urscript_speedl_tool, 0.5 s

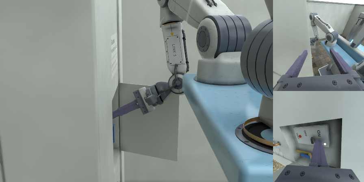R -81 329 997, -89 45 7, -41 -87 25, 0. L -72 -78 522, 41 43 81, 91 -14 -39, 80. Camera 1419, 0 24 97, 100 1 0

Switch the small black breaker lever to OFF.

speedl(in_tool([-0.007, -0.037, 0.022, 0.01, -0.01, 0.01]), a=5) # right
rq_move(255) # right
speedl(in_tool([0.000, 0.000, 0.000, 0.00, 0.00, 0.00]), a=5) # left
rq_move(0) # left
